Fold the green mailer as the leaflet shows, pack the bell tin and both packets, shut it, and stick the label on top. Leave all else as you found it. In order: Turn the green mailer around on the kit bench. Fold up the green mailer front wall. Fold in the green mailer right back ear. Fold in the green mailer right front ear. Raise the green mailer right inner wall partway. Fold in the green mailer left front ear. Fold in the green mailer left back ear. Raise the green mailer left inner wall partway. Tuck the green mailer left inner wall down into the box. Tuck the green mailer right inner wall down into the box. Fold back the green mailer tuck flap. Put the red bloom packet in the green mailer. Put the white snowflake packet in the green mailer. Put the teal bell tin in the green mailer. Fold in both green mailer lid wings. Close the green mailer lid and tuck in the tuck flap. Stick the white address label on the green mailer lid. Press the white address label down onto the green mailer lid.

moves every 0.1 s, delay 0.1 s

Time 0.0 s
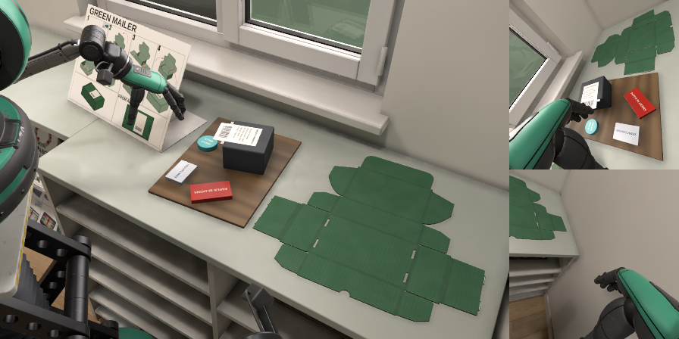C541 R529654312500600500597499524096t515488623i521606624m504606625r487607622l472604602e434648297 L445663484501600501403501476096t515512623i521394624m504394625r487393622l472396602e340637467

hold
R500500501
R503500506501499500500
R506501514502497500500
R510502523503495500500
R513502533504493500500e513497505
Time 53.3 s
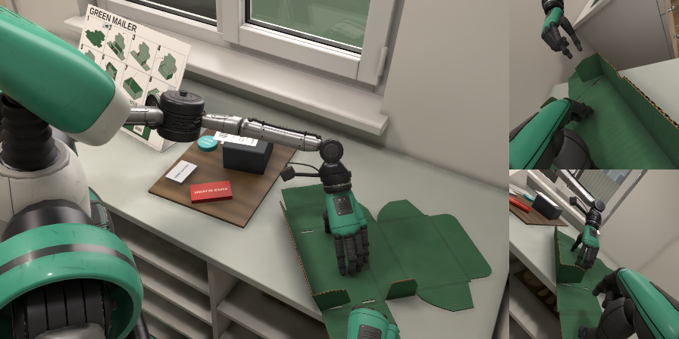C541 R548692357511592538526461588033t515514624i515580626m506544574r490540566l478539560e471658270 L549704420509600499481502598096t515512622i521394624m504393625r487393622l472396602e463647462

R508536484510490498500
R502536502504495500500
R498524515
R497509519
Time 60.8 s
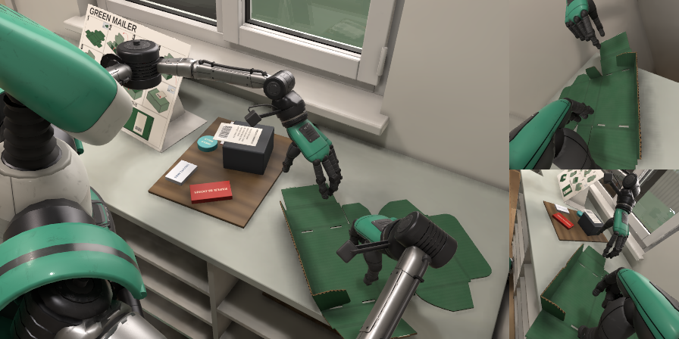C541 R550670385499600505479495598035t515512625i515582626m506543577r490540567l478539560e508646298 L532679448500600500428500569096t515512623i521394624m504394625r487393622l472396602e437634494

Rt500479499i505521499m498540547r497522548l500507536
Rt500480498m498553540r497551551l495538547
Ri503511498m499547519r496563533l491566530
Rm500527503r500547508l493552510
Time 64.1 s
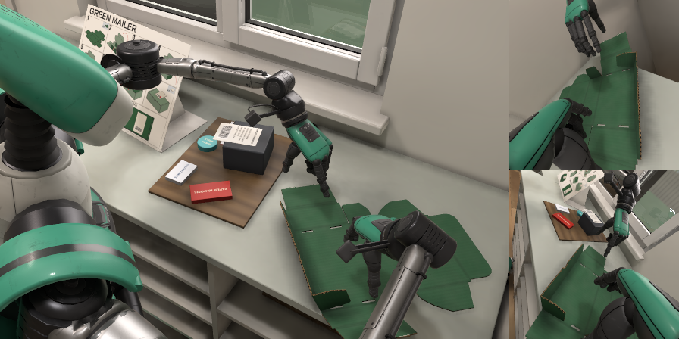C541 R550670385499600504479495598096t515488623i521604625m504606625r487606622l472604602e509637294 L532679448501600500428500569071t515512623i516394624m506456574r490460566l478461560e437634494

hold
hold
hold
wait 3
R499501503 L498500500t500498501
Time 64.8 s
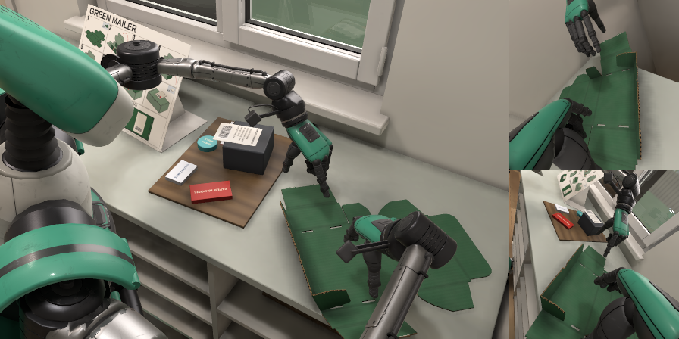C541 R550671385499600505479495598096t515488623i521604625m504606625r487606622l472604602e509635294 L532679448500600500428500569071t515512623i516394624m506456574r490460566l478461560e437634494

R497509518 L491501500500497501500t500489502i500505502
R495518534498500500500 L483502500500494501500t500484501i500511501e484495509
R494524542497500499500 L479503501500493500500i500511501
R494526541e511507529 L478503501500494499500t500491499i500512500
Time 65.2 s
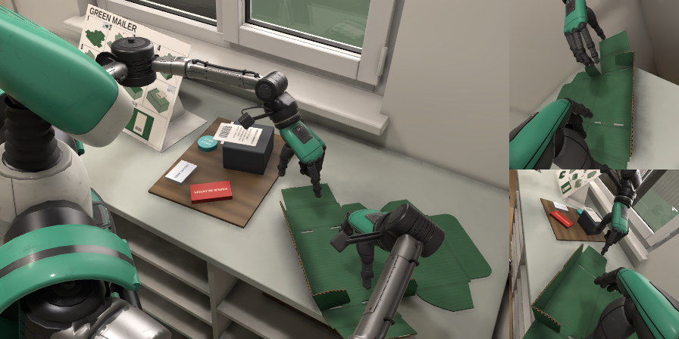C541 R549677396499600502479498598096t515488623i521604625m504606625r487606622l472604602e513638302 L526680448500600500423500564052t515497625i516405625m506456574r490460566l478461560e431633497

R495534529499500499500e506509521 L478504500500494500500t500494500i500512500
R497542515 L478503499500493501500t500491500i500512500
R499546505 L479502499500493500500t500487500m500500499r500500499l500500499
R500544501 L479503499500494500500t500498500i500501500m501500500
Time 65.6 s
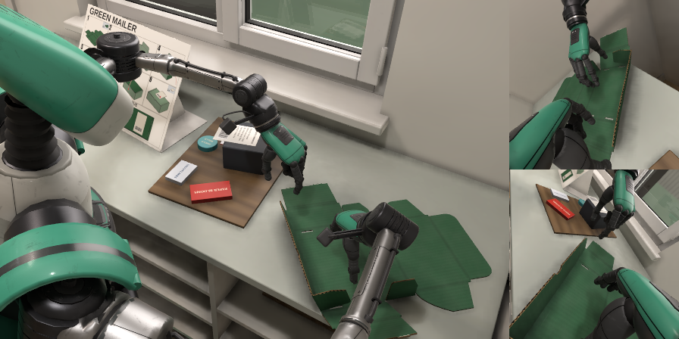C541 R547692405499600501479499598096t515488623i521604625m504606625r487606622l472604602e514641308 L518681448500600500418500557038t515489624i516417625m506456574r490460566l478461560e425632500

R500534500 L479503500500494500500t500497500i500505500
R499524500 L478503500500493501500t501488498i501517498m500500498r500499498l501499498
R499517500 L478503500500493501500t500497500i500504500m499500500r500499500l501500500
R500514499 L480503500500494500500t499504500i499495500r500500501
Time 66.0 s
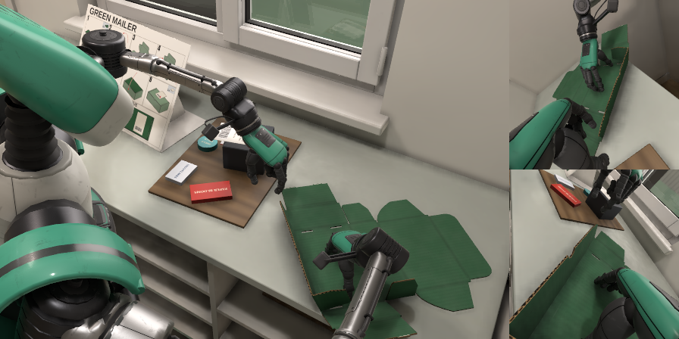C541 R547705405500600501479499598096t515488623i521604625m504606625r487606622l472604602e513647310 L509683448500600500413500549022t516480624i516429625m506456573r490460565l479461558e416632502

R500514498 L488502500t499508501i499490501
Lm500500501l500500501
R500513498497500501500 Lt500502500
hold
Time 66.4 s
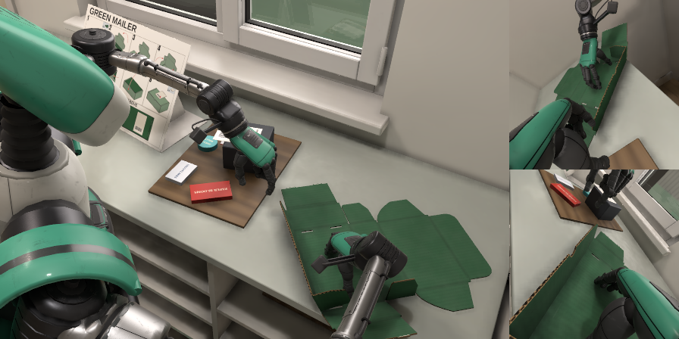C541 R547705405501600504479497598096t515487623i521604625m505606624r487606622l472604602e513648310 L504683448501600500411500545033t515486624i515420625m506456574r490460566l479461559e411632503

R500512498
Rt500502501m499501502
L502501501
Rm498502502 L503501501
hold
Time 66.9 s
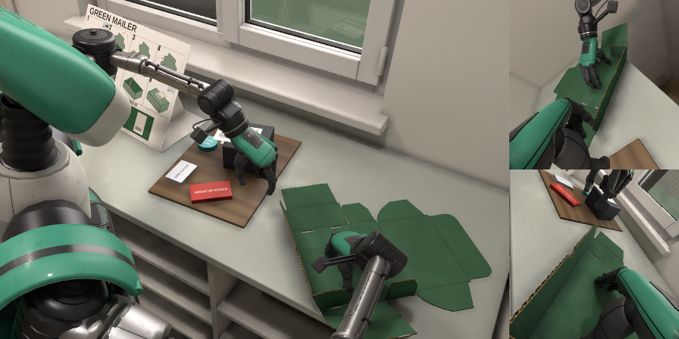C541 R547705405501600504479496598096t515487623i521604625m505605625r487606622l472604602e513649310 L504683448500600500411500545034t515487624i515420625m506456574r490460566l479461560e411632503

R500513498
L502500501
hold
Rm498503501 L503508500499498500500
L503520497499495499500
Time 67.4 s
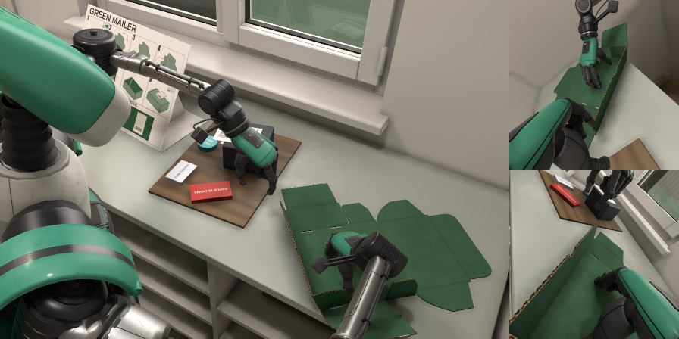C541 R547705405501600504479496598096t515487623i521604625m504606625r487606622l472604602e513649309 L504683448501600500411500545034t515487624i515420625m506456574r490460566l479461560e411632503

Rt501502501 L504528496498495497500
L507529499497497494500
L509527503497499493500e496508499
L509526504497500493500e497507499
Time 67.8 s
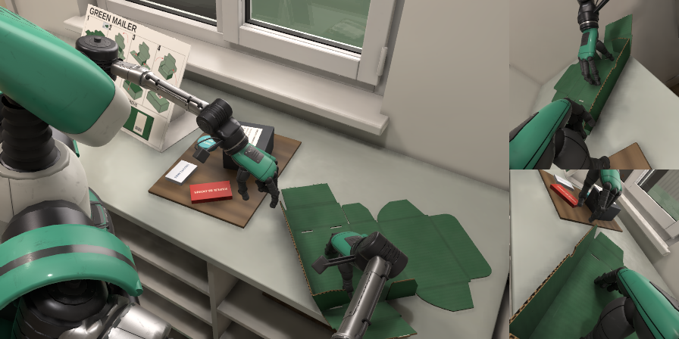C541 R547705405501600504479496598096t515488623i521604625m504606625r487606622l472604602e513648309 L507696447508600497409508540034t515487624i515420625m506456574r490460566l479461560e411637503

L513518503498498494500
L521505504499495497500
Rm498504501 L528495504500495499500
L529494502
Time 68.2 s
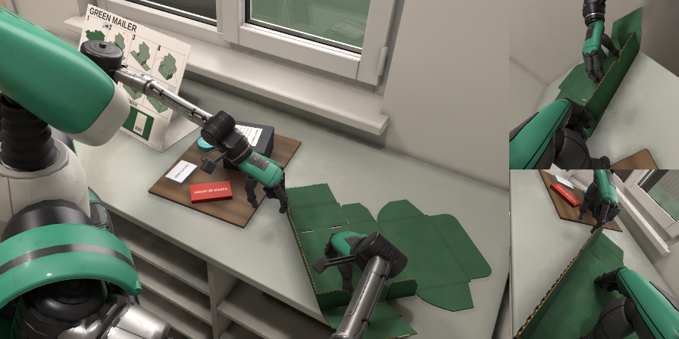C541 R547705405501600504479496598096t515488623i521604625m504606625r487606622l472604602e512648309 L513699448513599495408514536033t515487624i515420626m506456574r490460566l479461560e412639502

L528496497
L527497491
Rm497504500 L524499485500500501500i499498500
L520499481501500503500i499497500
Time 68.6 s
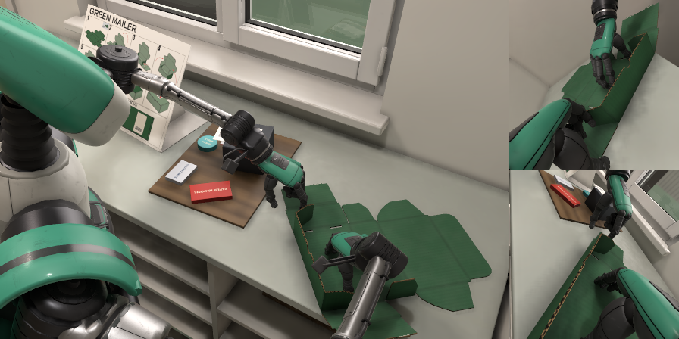C541 R547705405501600504479496598096t515488623i521604625m504606626r487606622l472604602e512648309 L524697445513599495407514535033t515487624i515421626m506456574r490460566l479461560e422640499

L513498477502500505500
L505497475502500506500e522496491
L498497475502500506500e519495492
L493498477503500506500e515496493
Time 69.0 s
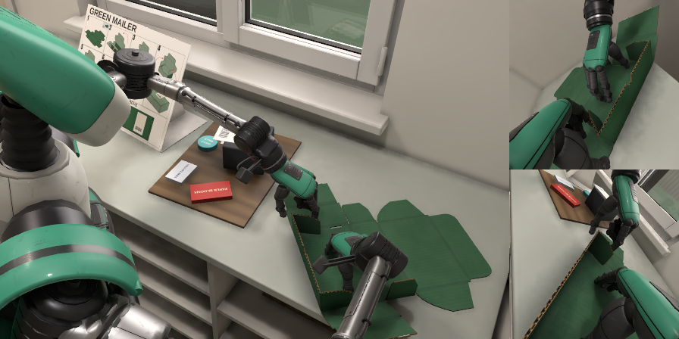C541 R547705405501600504479496598096t515488623i521604625m504606625r487606622l472604602e513649309 L527696434505600498406505535034t515487624i514419626m506456574r490460566l479461560e435640494

L489501480502500505500e509498495
L486503484i501499499
L484506488
L484508491500500501500i501500500
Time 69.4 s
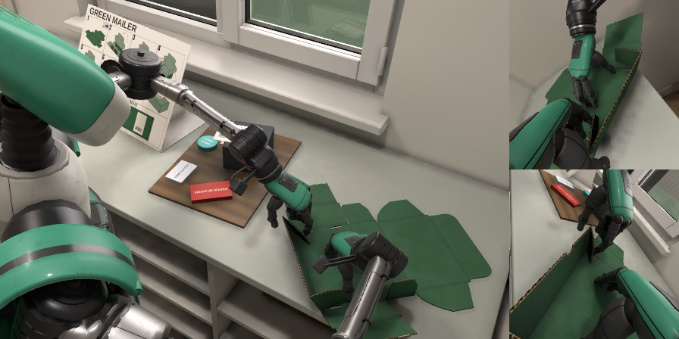C541 R547705405500600504479496598096t515488623i521604625m504606625r487606622l472604602e512648309 L522696427501600500406501535035t515487624i515418625m506456574r490460566l479461560e437640493

L488506495
Li501502500
L505502501500498501500i501503500
L517500501500495501500
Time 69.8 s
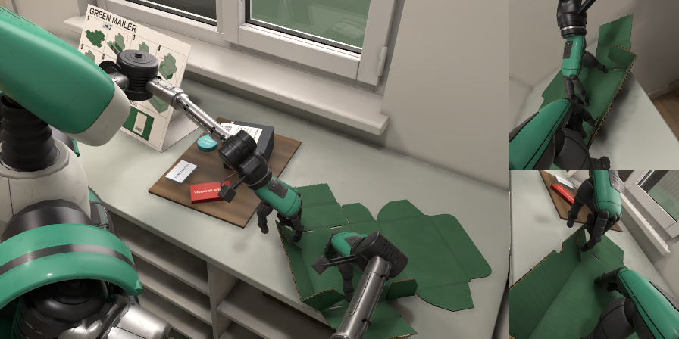C541 R547705405501600504479496598096t515488623i521604625m504606625r487606622l472604602e512648309 L518698425500600500406500534035t515487624i515418625m506456574r490460566l479461560e435641494

Rm497505500 L526498502500492500500
L532498503500491500500i500501500
L531498504500491500500i500501501
L527498503500493500500
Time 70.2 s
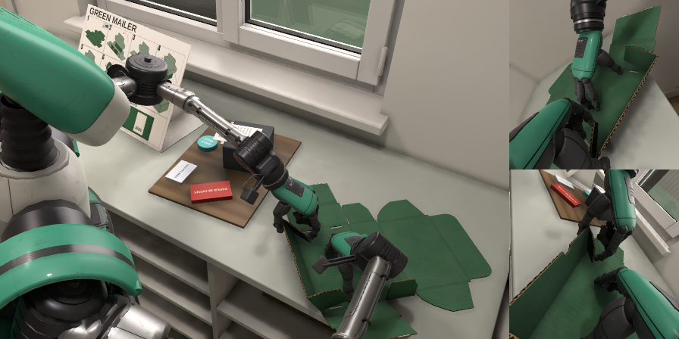C541 R547705405501600504479496598096t515488623i521604625m504606625r487606622l472604602e512648309 L529697426500600500402500522035t515488624i516420625m506456574r490460566l479461560e443642489

L518496502i499500500
Rt502502500m498504500 L508491501500501500500t500498500e504492500
L500481501500506499500
L495471503500511500500t500496500i500499500
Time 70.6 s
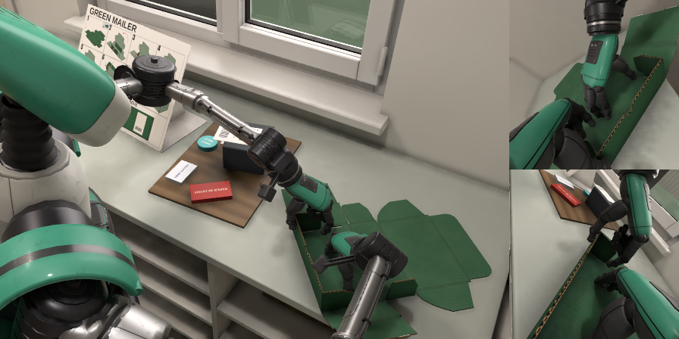C541 R547705405501600504479497598096t515487623i521604625m504607625r487606622l472604602e513648310 L533693427500600500402500521035t515489624i515420625m506456574r490460566l479461560e445640487

L495473503500511500500
Rt501503501 L498486502
Rt501504501m498502500 L500498501t500501500
Rm498502501 Lt500501500
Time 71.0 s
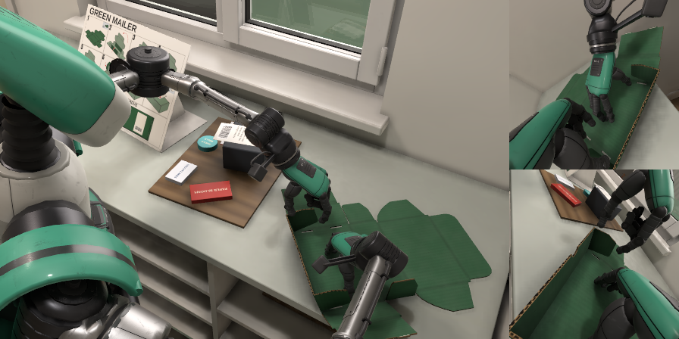C541 R547705405501600503479497598096t515488622i521604625m504608625r487606622l472604602e513649310 L531685427501600501405500532032t515486624i515420625m506456574r490460566l479461560e443636490

Rt502505501
Rt502506501m498501501
Rt502504501
Rm499500501 L502503501
hold
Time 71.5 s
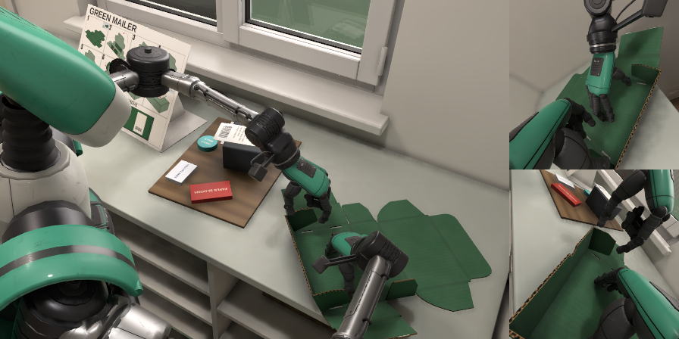C541 R548705405501600503479497598096t515489623i521604625m504609625r487606622l472604602e513648310 L531685427501600501405500532033t515486624i515420625m506456574r490460566l479461560e443636490

Rm499499502
Rt501504501 L501501501
Rm498499502
hold
Rm498498501
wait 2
Rm498498502
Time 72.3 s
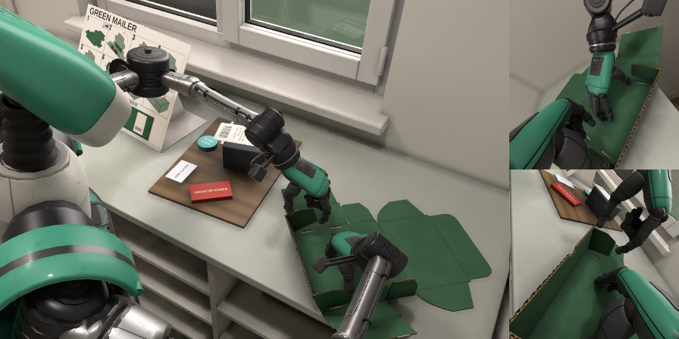C541 R547705405501600503479497598096t515488623i521604625m504608625r487606622l472604602e513649310 L531685427500600501405500532033t515486624i515420625m506456574r490460566l479461560e443636490

hold
Rt500504500m498497502 Lt500504501i500495501
Lt500513501i500486501
Lt500520500i500480499
Lt500521498i500481498
Li500488497
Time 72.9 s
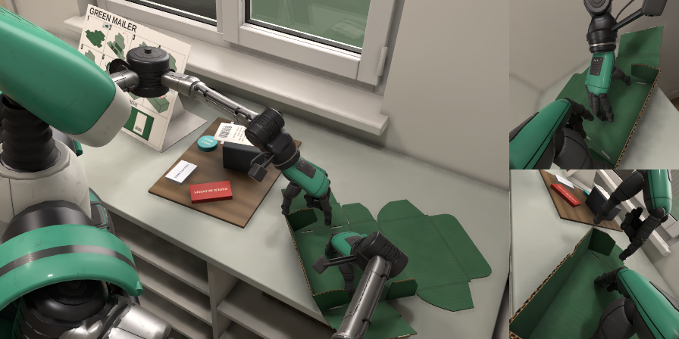C541 R547705405501600503479497598096t515488622i521604625m504608625r487606622l472604602e513649309 L531685427500600501405500532063t515506625i515400625m506456574r490460566l479461560e443636490

Rm499496501
hold
hold
hold
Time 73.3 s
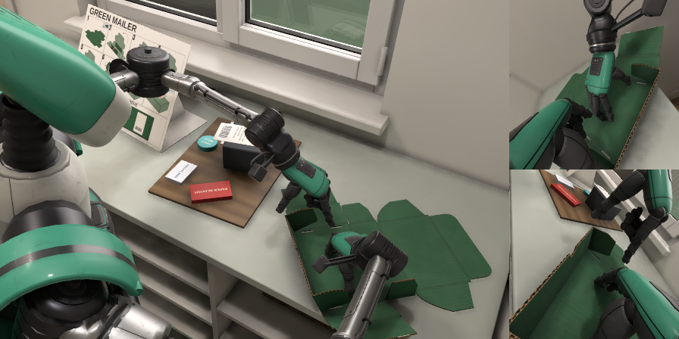C541 R547705405501600503479497598096t515488622i521604625m504608625r487606622l472604602e513649310 L531685427500600501405500532070t515512623i515399625m506456574r490460566l479461560e443636490

Rm499495502
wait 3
L504501510499504499500t500497501i500502500
Rm499494502 L507501518498508497500t500492501i500508500
Rm499494503 L509502522497510497500t500489501i500510500
L509502523497510497500t500488500
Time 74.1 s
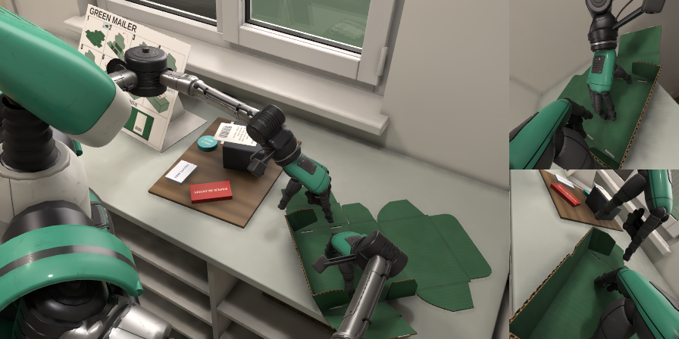C541 R547705405501600503479497598096t515488622i521604625m504607625r487606622l472604602e513649310 L533685432503600499408503539061t515507624i515405626m506456574r490460566l479461560e440637492

Rm499494503 L509502522498510496500t500490497i500508491
L509502522498510496500t500489491i501511484
Rm499494502 L512503522498509496500t501487483i501511483
L515505522497507496500i500502492e500504499
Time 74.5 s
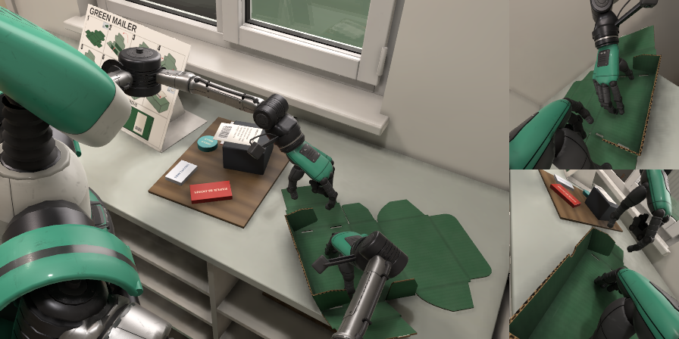C541 R547705405501600504479496598096t515488622i521604625m504607626r487606622l472604602e513649309 L536685441508600495415510552038t515491619i516420614m506456574r490460566l479461560e437639493

L518507521497506496500t500496492i500502497
L521507521498505496500t499500500
L524509517498501497500t499495501i501507497m500500498r500500498l500500498
L527511513498498497500t500499499i500501500m501500500r500499500l501500500
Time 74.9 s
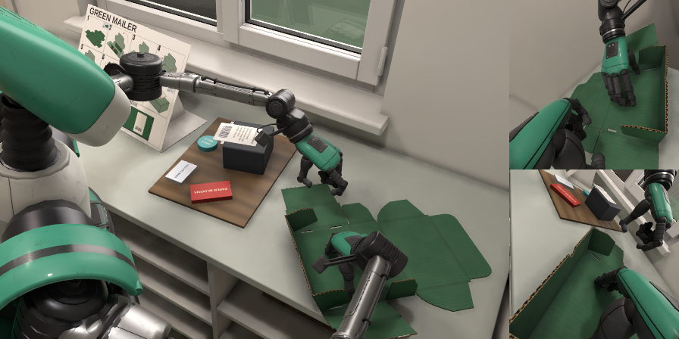C541 R547705405501600504479496598096t515488622i521604625m504607626r487606622l472604602e513648310 L544687449513599491420516558031t516485609i516423608m506456574r490460566l479461560e440642491

L529512511498496497500t501493497i501504499m500500498r500500498l500500499
L529512511498495497500t501501498i500498501m500500501r500500501l500500501
Rm499494501 L529511510498495497500i500498500
Rt499504501 L528512510499496497500
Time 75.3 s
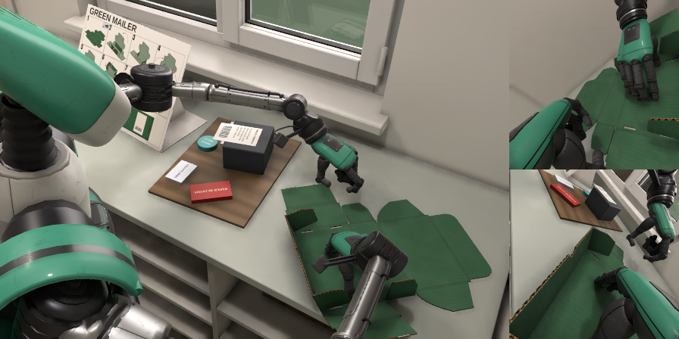C541 R547705405501600504479496598096t515488622i521604625m504607626r487606622l472604602e513648310 L554691453517598488418521554024t516480607i517426607m506456573r490460565l479461559e445645486

Rm499493501 L526516509499498497500t500501500
L523520507499501498500
Rm499494502 L520524506500503498500
L516526504500504499500
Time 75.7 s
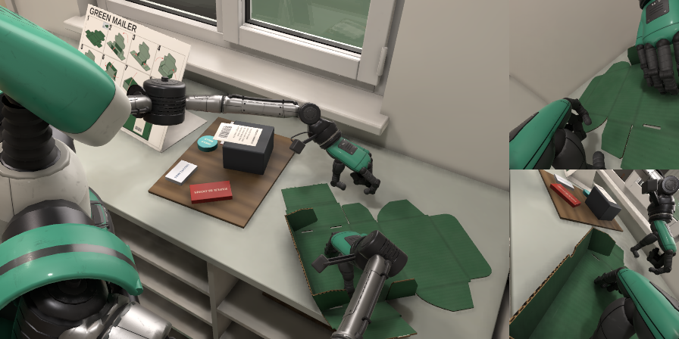C541 R547705405501600503479497598096t515487622i521604625m504606625r487606622l472604602e513648310 L565697457521597486418525551028t516483607i516423608m506456574r490460566l478461560e454649476

L510521502500503499500
L504514500
Rm499494503 L501511502
L501510501
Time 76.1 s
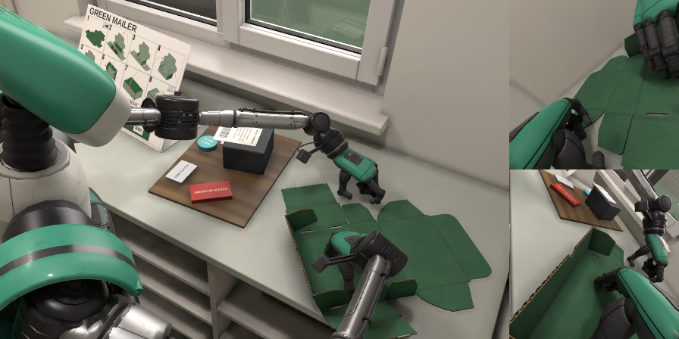C541 R547705405501600503479497598096t515488622i521604625m504607625r487606622l472604602e513648310 L569705457522596485421526555028t516483607i516423608m506456574r490460566l478461560e461650466

L502508501
hold
hold
Rt500504501
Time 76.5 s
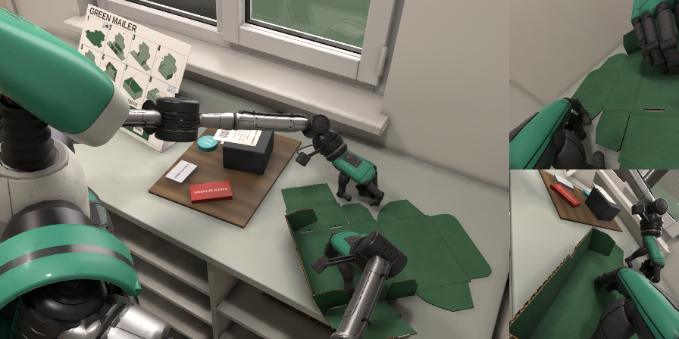C541 R547705405501600504479496598096t515488622i521604625m503607626r487606622l472604602e513648310 L568707458522597486421526555028t516483607i516423608m506456574r490460566l478461560e461650464

Rm500493502 Lt499500500
hold
Rt501504501 L501505500
hold
hold
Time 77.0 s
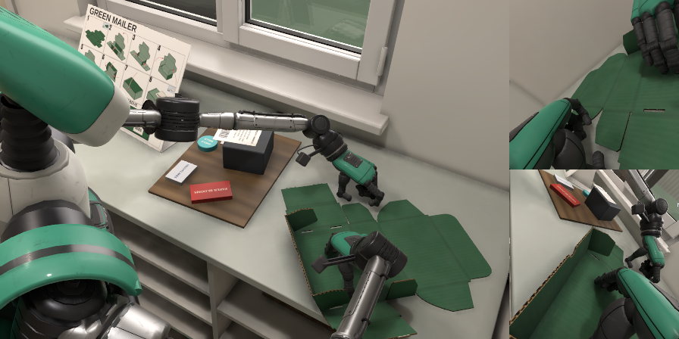C541 R547705405501600504479496598096t515488622i521604625m504606626r487606622l472604602e513649310 L568707457522597486420526555028t516482606i516423608m506456574r490460566l478461560e461650464

hold
Lt500501500
Rm500494501
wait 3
L502505498
L502505496
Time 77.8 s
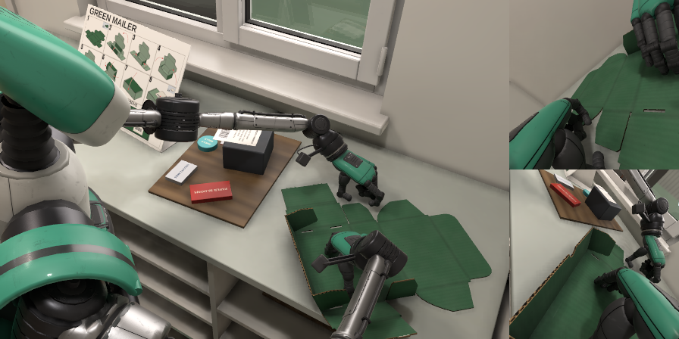C541 R547705405501600503479497598096t515488622i521604625m504607625r487606622l472604602e513648310 L569707457522597486420526555028t516483606i516423608m506456574r490460566l478461560e461650464

L502505493
L502505492
L502505494
L502504497
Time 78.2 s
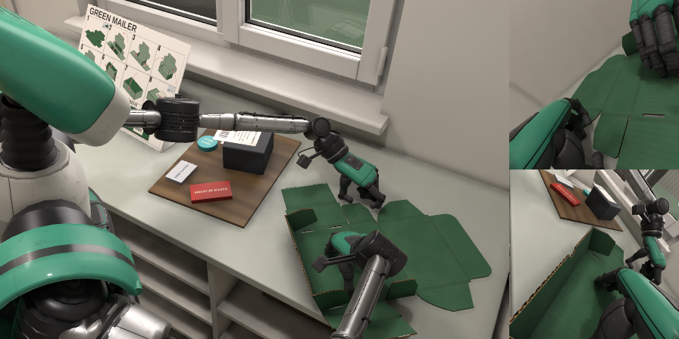C541 R547705405501600503479497598096t515488622i521604625m504606625r487606622l472604602e513648310 L569707455522597486420526555028t515483606i516423608m506456574r490460566l478461560e461651465

Rm500494503 L502499497t503500500
L502492496
L502486494t504500500e497494510
L503483492e499491508
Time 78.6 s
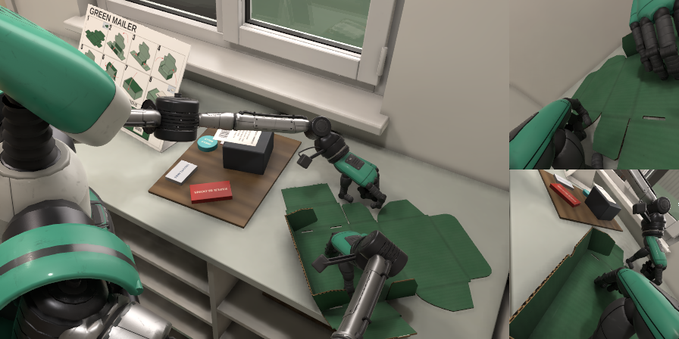C541 R548705405501600504479497598096t516487622i521604625m505606625r487606622l472604602e513648310 L569705455522597486420526555029t514484607i516423608m506456574r490460566l478461560e460651466

L503483489e499493507
L503485488t505499499
L502489496
Rt499505501 L500495507
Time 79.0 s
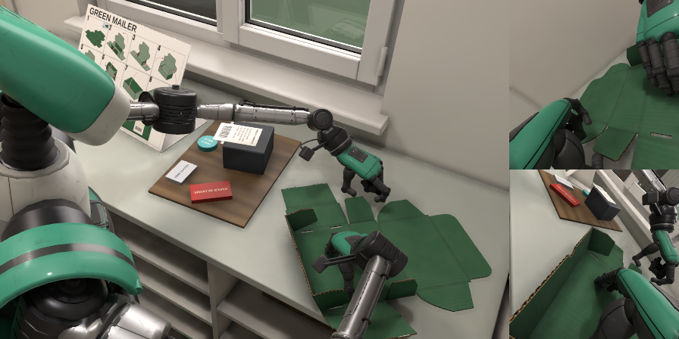C541 R547705405501600504479496598096t516488622i521604625m504606626r487606622l472604602e513648310 L570697452522597486421526555028t515483607i516423608m506456574r490460566l478461560e459647469

L499512515t501500500
Rm499494501 L499528515t498500500
L500531508
L501522502t498500500
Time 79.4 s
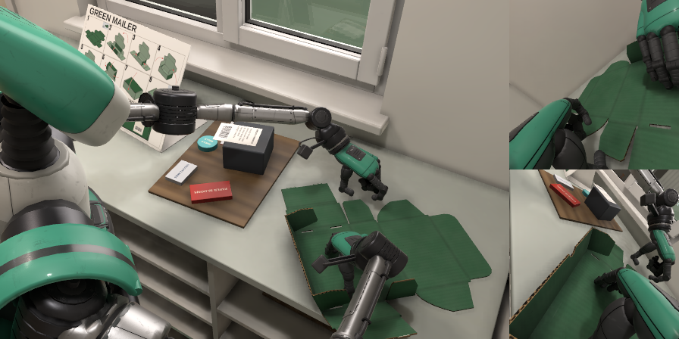C541 R547705405501600504479497598096t515488622i521604625m504607625r487606622l472604602e513648310 L569703456522597485421526555028t518482606i516423608m506456574r490460566l478461560e460650466

L502511496
L503505491
L504502488
L504500486
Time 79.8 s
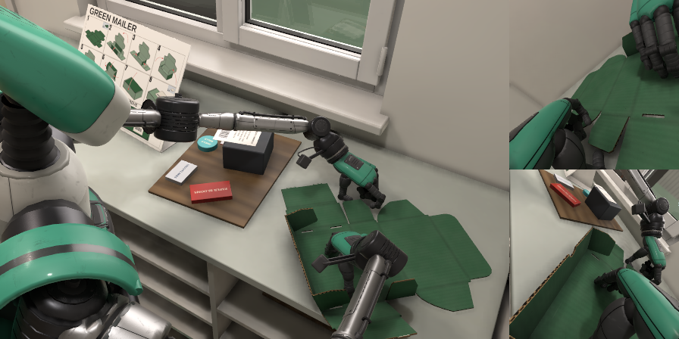C541 R547705405501600503479497598096t515488622i521604625m504607625r487606622l472604602e513648310 L569707454522596485420526555028t516482606i516423608m506456574r490460566l478461560e461651465

L504491488
Rm499494502 L504482491
L505478488
L505480482e502490505
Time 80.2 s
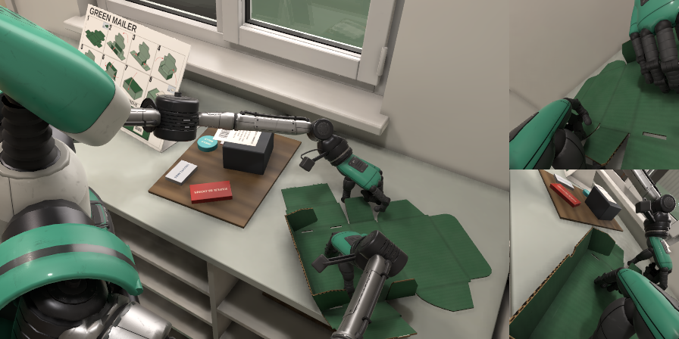C541 R547705405501600503479497598096t515488622i521604625m504607625r487606622l472604602e513648310 L570703450522597486420526555028t516483607i516423608m506456574r490460566l478461560e460650466

Rm499494503 L506485476e504491501
L507492474e506494495
L507500472
L507507474
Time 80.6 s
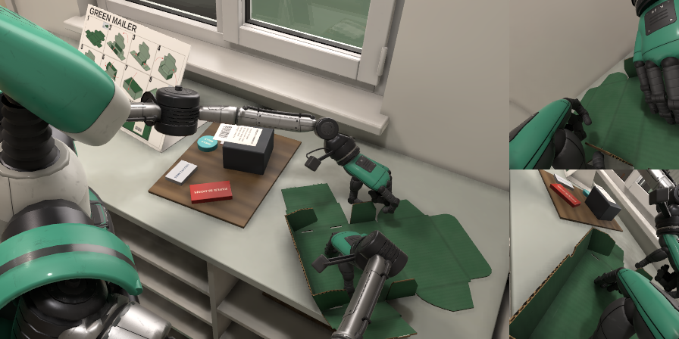C541 R547705405501600504479497598096t515488622i521604625m504606625r487606622l472604602e513648310 L572696440522597486421526555028t516483607i516423608m506456574r490460566l478461560e461647466

L506514476
L505518481
L504520485
L504519490
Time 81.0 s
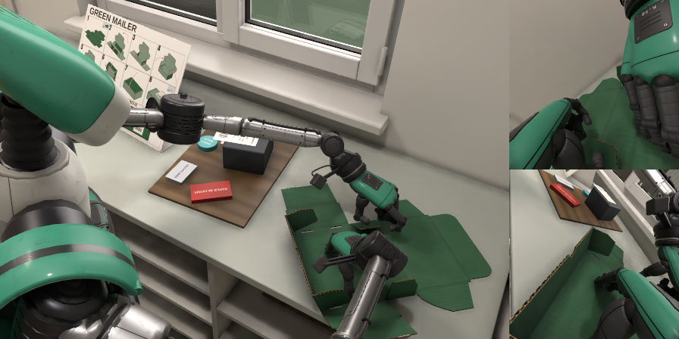C541 R547705405501600504479496598096t515488622i521604625m504606626r487606622l472604602e513648310 L574701429522597485421526555028t516483606i516423608m506456574r490460566l478461560e464649459

Rm500494501 L503513495t500501500
hold
hold
Lt501501500
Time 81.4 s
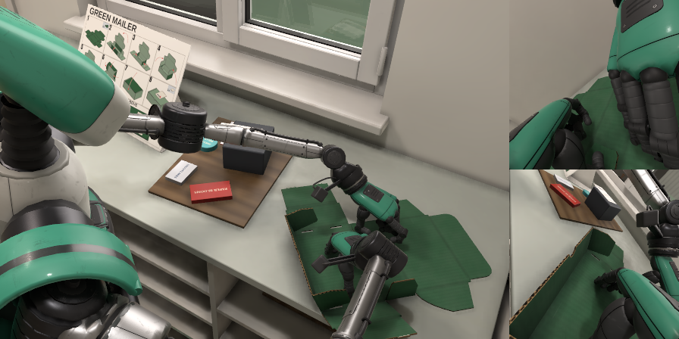C541 R547705405501600503479497598096t515488622i521604625m504606625r487606622l472604602e513648310 L574705427522597486421526555028t516483606i516423608m506456574r490460566l478461560e465650457

hold
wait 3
L500486509
L498468519
Rm499493503 L495461530500501500500
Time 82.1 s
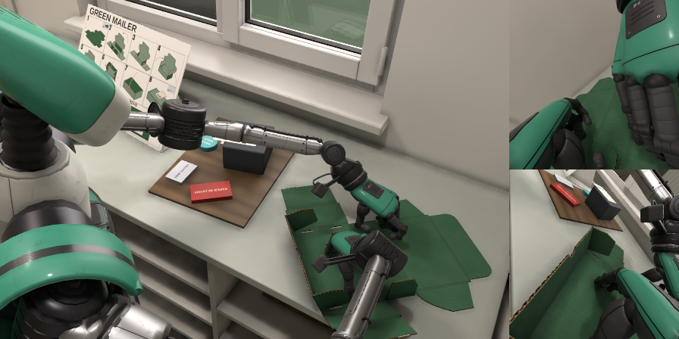C541 R547705405501600503479497598096t515488622i521604625m504607625r487606622l472604602e513648310 L574698431522597486420526555028t516483607i516423608m506456574r490460566l478461560e464648462

L492467534e490484528
L484477537499505501500
L476486537499510501500t499500500
L469495536499514501500
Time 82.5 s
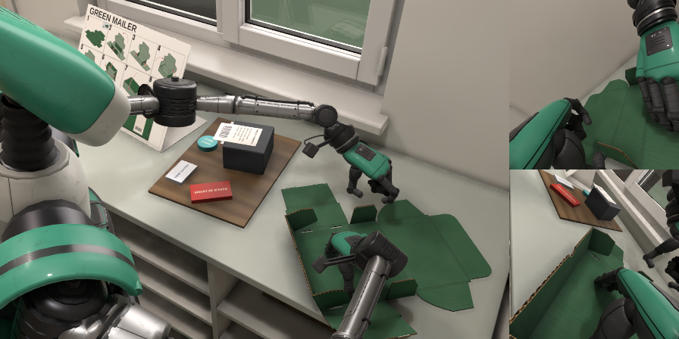C541 R547705405501600504479496598096t515488622i521604625m504606626r487606622l472604602e513648310 L568687443521597485423526559028t517483607i516423608m506456574r490460566l478461560e460644471

L466501534500515500500
L465509533500514500500
Rm499494502 L467516532499512501500e481506516
L470525530499510501500e484508512
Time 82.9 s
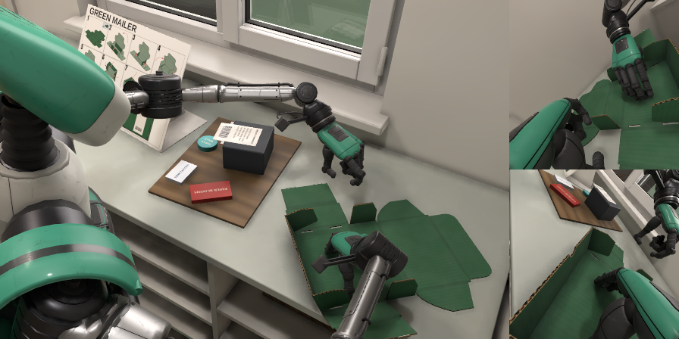C541 R547705405501600504479496598096t515488622i521604625m504606626r487606622l472604602e513648310 L551689459518596481438526574028t516483607i516423608m506456574r490460566l478461560e448647483

Rm500494501 L474531529500507501500
L475534528500506501500
L477532526499505501500
L486525517
